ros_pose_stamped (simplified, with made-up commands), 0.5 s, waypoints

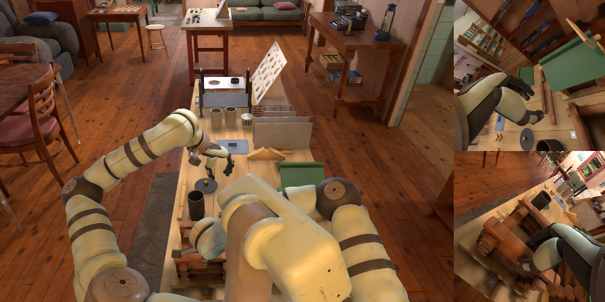R 385 171 97, -9 1 -100, 95 30 -8, 20, tips 13 23 104, 18 55 105, 4 56 105. L 530 171 281, 0 0 -100, -71 71 0, 32, tips 13 -17 104, 18 -62 105, 4 -62 105. Base. Camera -110 -33 836, 79 22 -58, 27 -96 0
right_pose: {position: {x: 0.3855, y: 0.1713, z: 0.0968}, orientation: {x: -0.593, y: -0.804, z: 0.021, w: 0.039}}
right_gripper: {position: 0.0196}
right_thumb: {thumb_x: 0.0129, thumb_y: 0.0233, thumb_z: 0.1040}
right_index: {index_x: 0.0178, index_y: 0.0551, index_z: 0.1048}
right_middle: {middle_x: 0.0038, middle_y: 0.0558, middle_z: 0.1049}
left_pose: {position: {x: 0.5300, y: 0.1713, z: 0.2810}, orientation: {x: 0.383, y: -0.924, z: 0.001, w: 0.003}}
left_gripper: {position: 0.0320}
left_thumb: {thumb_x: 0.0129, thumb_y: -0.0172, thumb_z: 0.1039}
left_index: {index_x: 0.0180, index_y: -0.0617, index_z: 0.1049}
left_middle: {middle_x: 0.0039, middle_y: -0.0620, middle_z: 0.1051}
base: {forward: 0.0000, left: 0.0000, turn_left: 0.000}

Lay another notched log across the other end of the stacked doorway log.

right_pose: {position: {x: 0.3853, y: 0.1708, z: 0.0929}, orientation: {x: -0.593, y: -0.804, z: 0.021, w: 0.039}}
right_gripper: {position: 0.0044}
right_thumb: {thumb_x: 0.0139, thumb_y: 0.0314, thumb_z: 0.1020}
right_index: {index_x: 0.0178, index_y: 0.0501, index_z: 0.1038}
right_middle: {middle_x: 0.0038, middle_y: 0.0527, middle_z: 0.1038}
left_pose: {position: {x: 0.5330, y: 0.1699, z: 0.2815}, orientation: {x: 0.391, y: -0.920, z: 0.013, w: 0.016}}
left_gripper: {position: 0.0354}
left_thumb: {thumb_x: 0.0129, thumb_y: -0.0142, thumb_z: 0.1039}
left_index: {index_x: 0.0181, index_y: -0.0647, index_z: 0.1049}
left_middle: {middle_x: 0.0039, middle_y: -0.0650, middle_z: 0.1051}
